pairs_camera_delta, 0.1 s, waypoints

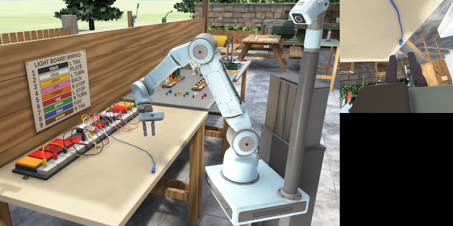R -97 85 1273, 10 97 -20, 98 -7 18, 22. Base. Camera 1460, 0 -94 -33

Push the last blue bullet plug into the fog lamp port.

position x=+26 y=+68 z=-44 rotation rx=-16.0 ry=+12.6 rz=+3.1 | base forward=+0 left=+0 turn_left=+0.0
